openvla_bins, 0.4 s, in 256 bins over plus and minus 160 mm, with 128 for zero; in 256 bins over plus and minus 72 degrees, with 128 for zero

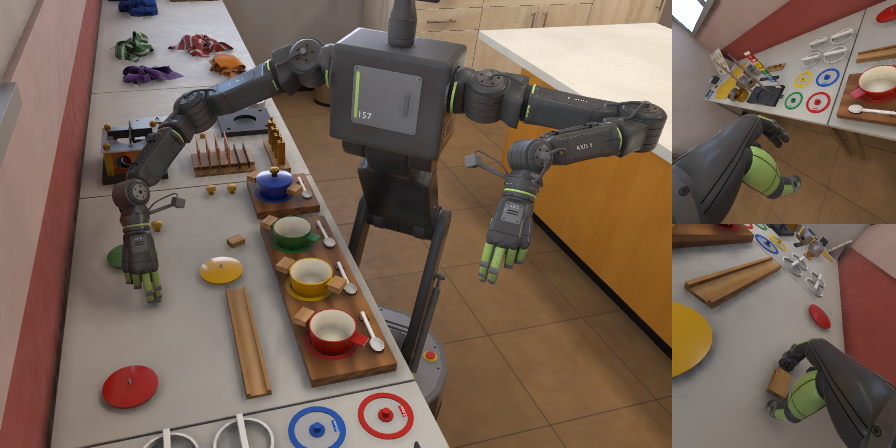R -426 148 1390, -4 82 57, 31 55 -78, 55, tips 15 12 125, 24 82 126, 7 81 125, -9 40 66, -21 39 59. L 303 82 1159, -4 82 57, 40 -51 77, 53, tips 15 -13 124, 24 -81 126, 6 -80 125, -10 -40 66, -22 -39 59. Base. Camera 936, 4 -83 -56

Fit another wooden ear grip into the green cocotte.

128 128 128 128 128 128 57 128 130 128 128 121 128 128 124 128 128 128 128 128 128 128 128 128 128 128 128 128 140 128 128 128 128 128 128 128 128 128 128 128 128 128 128 128 128 128 128
